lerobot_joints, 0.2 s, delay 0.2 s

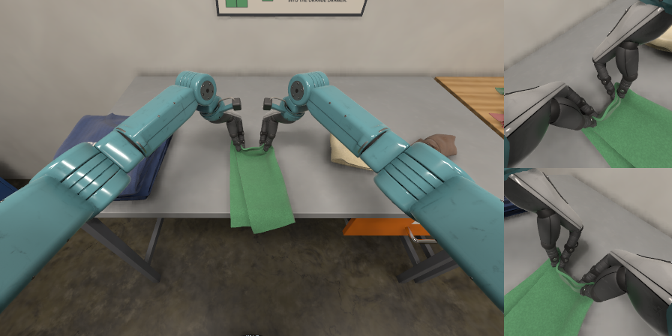R joints 77 6 -53 48 58 -71 25, 646 -38 863, -33 24 -91, 93 23 -28, 0, tips 12 42 124, 22 52 126, 5 60 122. L joints 77 7 -53 48 58 -72 25, 645 39 863, -33 -24 -91, -93 24 27, 0, tips 13 -43 125, 22 -52 126, 4 -61 122. Torso joints 255. Base. Head 0 49. Camera 167 0 1307, 66 0 -75, 0 -100 0
{"right_j1.pos": 76.7, "right_j2.pos": 6.3, "right_j3.pos": -53.4, "right_j4.pos": 47.9, "right_j5.pos": 58.3, "right_j6.pos": -71.4, "right_j7.pos": 25.0, "right_grip.pos": 0, "right_thumb_x.pos": 12.0, "right_thumb_y.pos": 42.0, "right_thumb_z.pos": 123.7, "right_index_x.pos": 22.2, "right_index_y.pos": 51.5, "right_index_z.pos": 126.1, "right_middle_x.pos": 4.5, "right_middle_y.pos": 60.4, "right_middle_z.pos": 122.2, "left_j1.pos": 76.5, "left_j2.pos": 6.5, "left_j3.pos": -53.2, "left_j4.pos": 48.5, "left_j5.pos": 57.9, "left_j6.pos": -71.7, "left_j7.pos": 24.9, "left_grip.pos": 0, "left_thumb_x.pos": 13.1, "left_thumb_y.pos": -42.7, "left_thumb_z.pos": 125.0, "left_index_x.pos": 22.4, "left_index_y.pos": -52.4, "left_index_z.pos": 126.3, "left_middle_x.pos": 3.8, "left_middle_y.pos": -60.9, "left_middle_z.pos": 122.5, "t1.pos": 255.1, "forward.pos": 0.0, "left.pos": 0.0, "turn_left.pos": 0.0, "pan.pos": 0.1, "tilt.pos": 48.7}

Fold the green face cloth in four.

{"right_j1.pos": 78.8, "right_j2.pos": 2.7, "right_j3.pos": -52.8, "right_j4.pos": 38.0, "right_j5.pos": 58.8, "right_j6.pos": -68.5, "right_j7.pos": 20.0, "right_grip.pos": 0, "right_thumb_x.pos": 20.2, "right_thumb_y.pos": 78.7, "right_thumb_z.pos": 102.3, "right_index_x.pos": 17.3, "right_index_y.pos": 21.5, "right_index_z.pos": 109.3, "right_middle_x.pos": 4.8, "right_middle_y.pos": 56.2, "right_middle_z.pos": 121.0, "left_j1.pos": 78.5, "left_j2.pos": 2.9, "left_j3.pos": -52.7, "left_j4.pos": 38.7, "left_j5.pos": 58.4, "left_j6.pos": -68.6, "left_j7.pos": 19.9, "left_grip.pos": 0, "left_thumb_x.pos": 20.5, "left_thumb_y.pos": -83.5, "left_thumb_z.pos": 102.0, "left_index_x.pos": 17.4, "left_index_y.pos": -21.1, "left_index_z.pos": 108.8, "left_middle_x.pos": 4.9, "left_middle_y.pos": -56.3, "left_middle_z.pos": 121.3, "t1.pos": 255.1, "forward.pos": 0.0, "left.pos": -0.1, "turn_left.pos": 0.0, "pan.pos": 0.1, "tilt.pos": 48.7}
